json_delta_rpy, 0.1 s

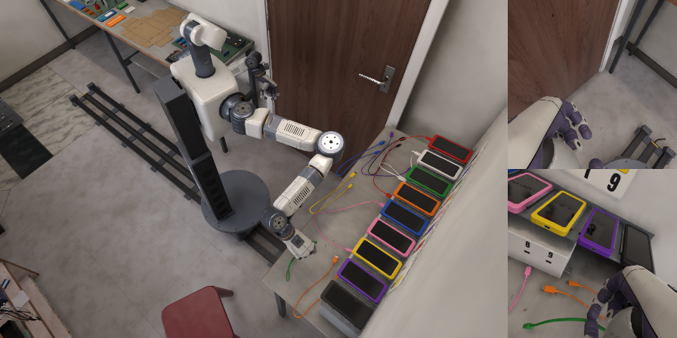R 6 -693 933, 21 4 -98, 18 -98 -1, 0, tips 17 36 107, 20 49 108, 7 44 66, -10 42 59, -22 40 54. L 365 63 867, -51 -44 -74, -86 21 46, 14, tips 17 -26 106, 17 -67 108, 7 -43 74, -10 -40 66, -21 -39 60. Base. Camera -281 -982 2104, 23 50 -84, 83 -56 -10

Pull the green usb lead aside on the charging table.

{}
